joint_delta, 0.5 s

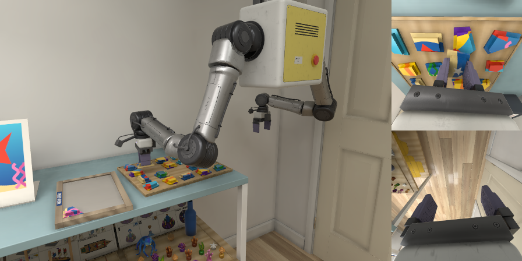R joints -8 38 -7 118 37 -101 22, 338 -356 940, 0 0 -100, 0 -100 0, 94. L joints -6 24 10 109 25 -106 72, 357 410 924, 0 0 -100, 96 -28 -1, 30. Torso joints 520. Base. Camera -565 892 1287, 75 -62 -23, -64 -77 -2

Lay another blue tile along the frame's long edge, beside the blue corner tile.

R500500500500499500500500 L414681558396685630081496 B500500500
